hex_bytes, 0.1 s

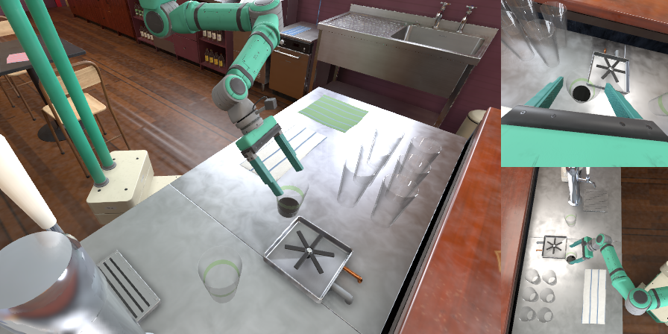R 111 512 518, 58 71 -40, -57 0 -82, 104. Camera 641, 1 67 74, 100 -2 0

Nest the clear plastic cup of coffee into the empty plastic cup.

8027FF831800800800300
